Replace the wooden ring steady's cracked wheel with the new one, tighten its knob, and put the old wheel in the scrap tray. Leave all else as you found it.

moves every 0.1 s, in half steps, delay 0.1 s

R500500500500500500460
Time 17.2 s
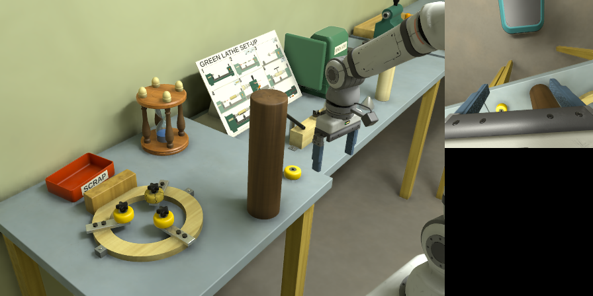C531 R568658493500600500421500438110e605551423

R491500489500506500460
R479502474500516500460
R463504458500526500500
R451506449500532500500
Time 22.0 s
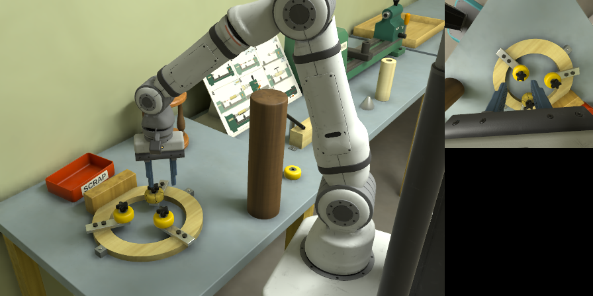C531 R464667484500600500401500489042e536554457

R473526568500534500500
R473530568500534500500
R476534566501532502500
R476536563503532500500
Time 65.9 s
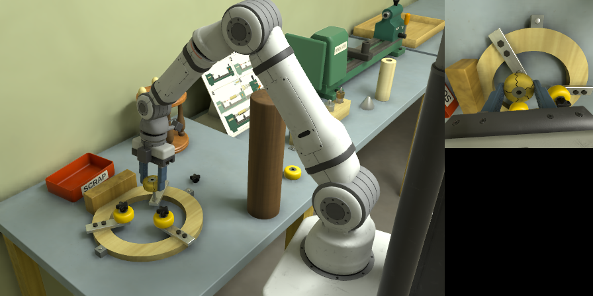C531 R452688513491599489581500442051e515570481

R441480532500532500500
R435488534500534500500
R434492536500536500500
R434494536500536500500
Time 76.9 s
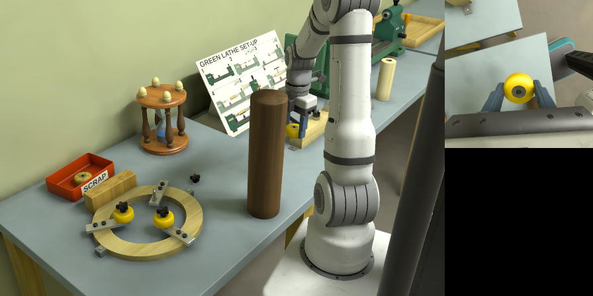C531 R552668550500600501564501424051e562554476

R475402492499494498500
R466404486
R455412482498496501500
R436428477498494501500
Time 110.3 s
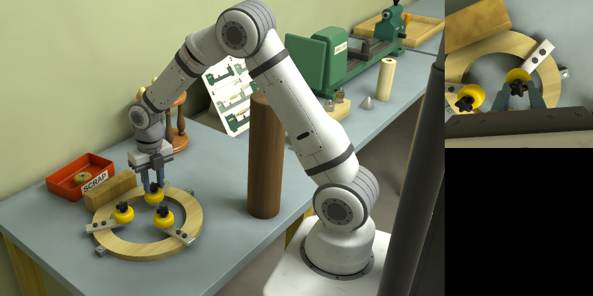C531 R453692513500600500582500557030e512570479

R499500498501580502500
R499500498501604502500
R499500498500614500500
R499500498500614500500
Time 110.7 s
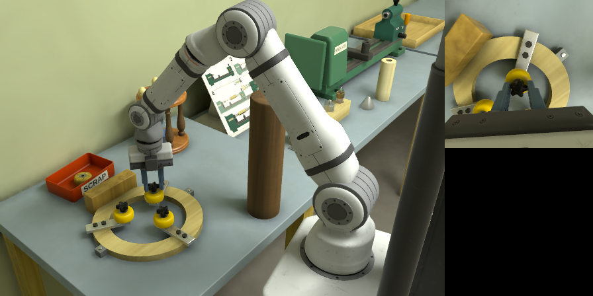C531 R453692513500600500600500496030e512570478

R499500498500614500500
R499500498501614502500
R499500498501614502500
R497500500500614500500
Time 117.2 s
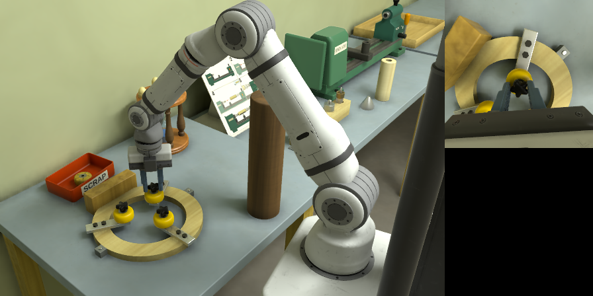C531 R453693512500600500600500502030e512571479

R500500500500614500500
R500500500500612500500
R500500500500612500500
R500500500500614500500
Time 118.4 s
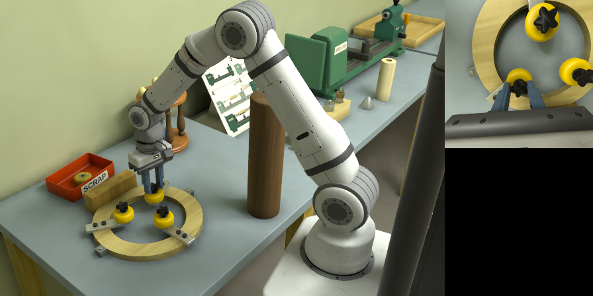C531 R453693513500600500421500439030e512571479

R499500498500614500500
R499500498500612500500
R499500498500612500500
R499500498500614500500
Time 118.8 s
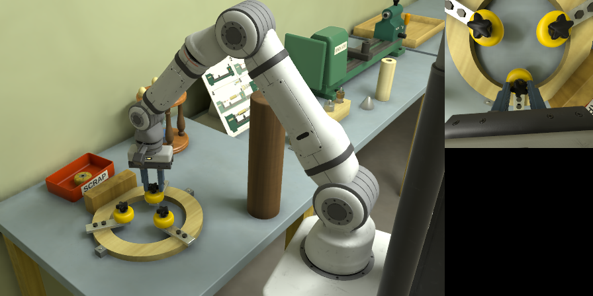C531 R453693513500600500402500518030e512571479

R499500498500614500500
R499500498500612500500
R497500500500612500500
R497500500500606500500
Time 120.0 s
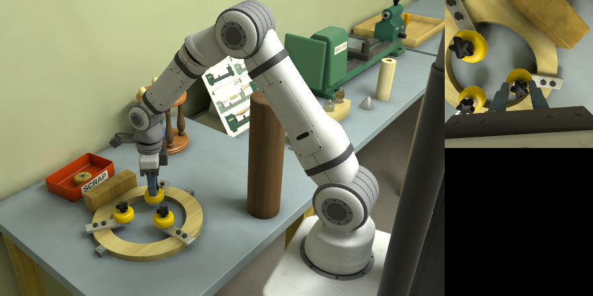C531 R453693512500600500493500600040e512571478

R501498502500398500500
R500500500500394500500
R500500500500394500500
R501500502500394500500
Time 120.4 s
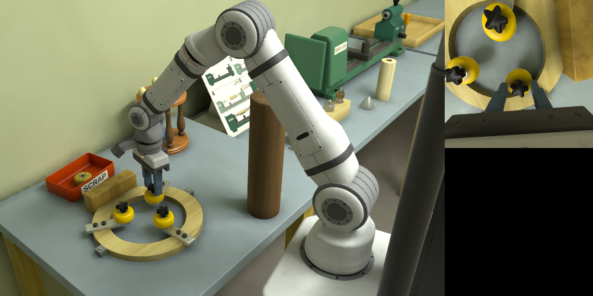C531 R453693512500600500424500565043e512571479

R501500502500394500500
R501500502500394500500
R500500500500394500500
R500500500500394500500
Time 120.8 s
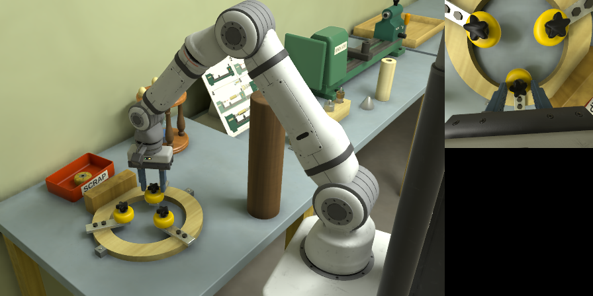C531 R453693513500600500400500503043e512571479

R500498500500394500500
R500498500500394500500
R500500500500394500500
R500500500500394500500
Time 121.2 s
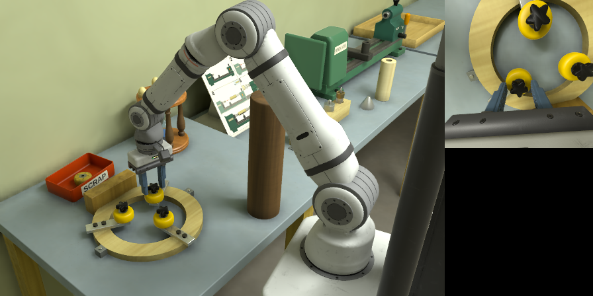C531 R453693513500600500427500431043e512571479

R498500501500394500500
R498500501500394500500
R500500500500394500500
R500500500500396500500
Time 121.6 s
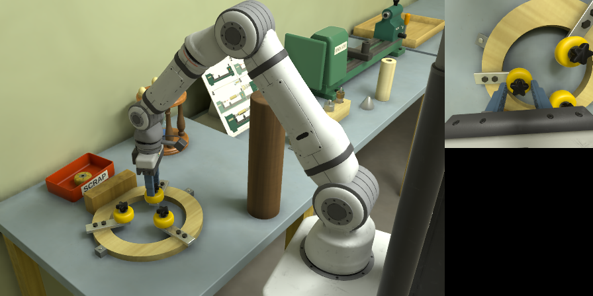C531 R453693513500600500497500400043e512571479

R500498500500412500500
R500498500500434500460
R500500500501464502460
R502500499501492502460
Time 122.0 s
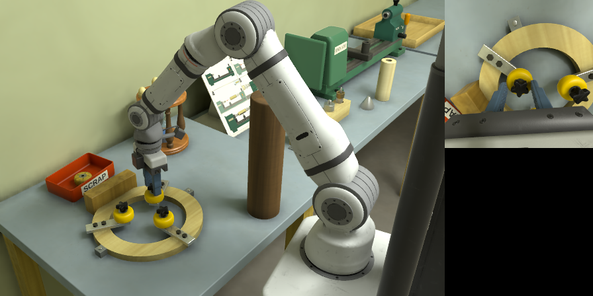C531 R453693513500600499558499419043e512571479

R502500499500532500461
R500500500500568500500
R500500500500594500500
R498500501500608500500
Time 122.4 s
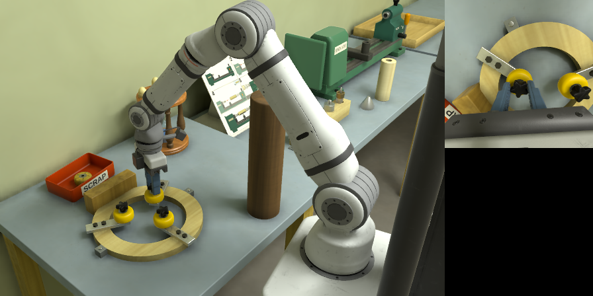C531 R453693513500600500534500406031e512571479

R500500503500614500500
R500500503500610500500
R501500502500572500500
R501500502500528500500
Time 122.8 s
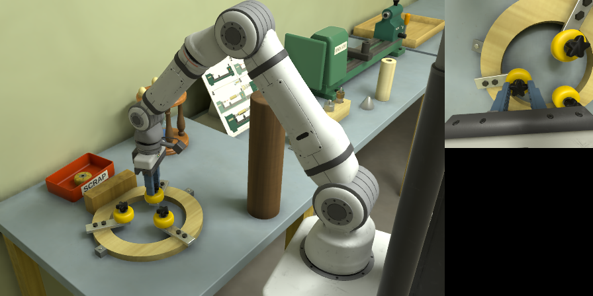C531 R453693513500600500466500406031e512571479

hold
hold
R500500500500532500500
R500500500500562500500
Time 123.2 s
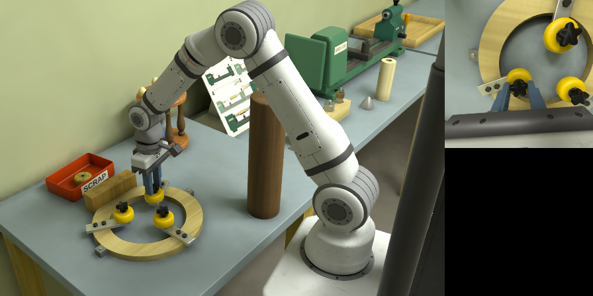C531 R453693513500600500456500410030e512571479

R502500499500574500500
R500500497500568500500
R500500500500546500500
hold
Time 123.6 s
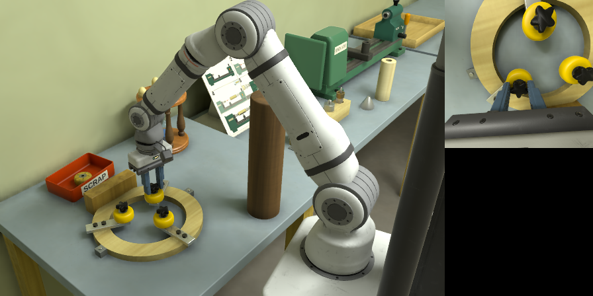C531 R453693513500600500421500439031e512571479

hold
hold
R500500500500502500512
hold
hold
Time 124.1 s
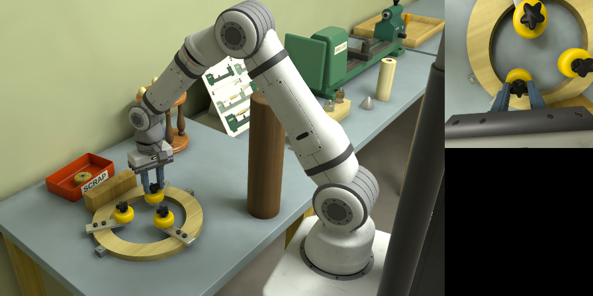C531 R453693513500600500417500444030e512571479

hold
hold
hold
R500488500
R500470500
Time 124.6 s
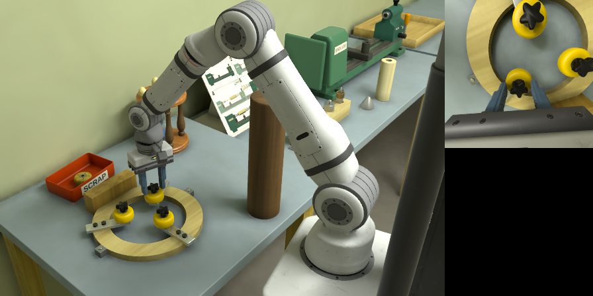C531 R453693513500600500416500445042e512571479

R504450499500500500540
R506434498500500500540
R515428490500500500540
R529432482500500500540
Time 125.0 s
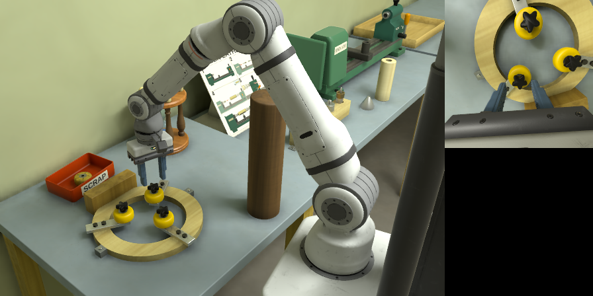C531 R454684512500600500416500445049e517567476

R545442474500500500540
R555456469500500500540
R552470469499500498534
R540478476
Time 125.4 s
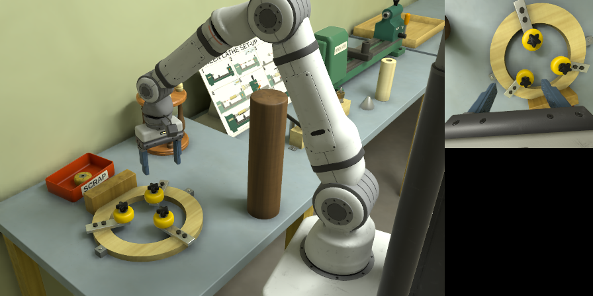C531 R462671507500600501416500445085e528559469

R524488486
R511496494
hold
R500500500
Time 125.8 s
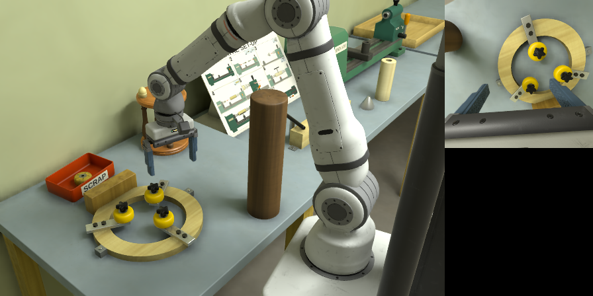C531 R468668504500600500416500445110e534556465

hold
hold
hold
hold
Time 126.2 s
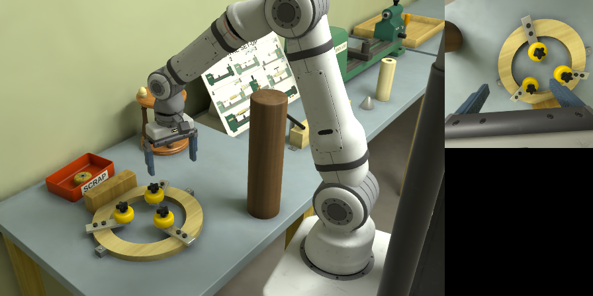C531 R468668504500600500416500445110e534556465

hold
hold
hold
hold
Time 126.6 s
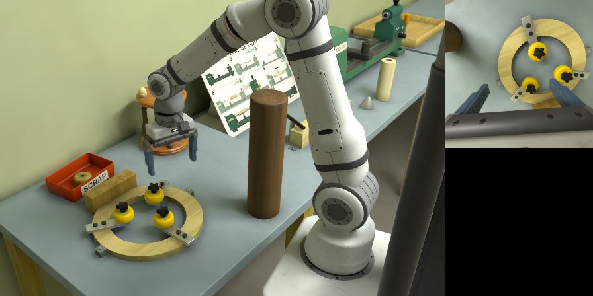C531 R468668504500600500416500445110e534556466

done
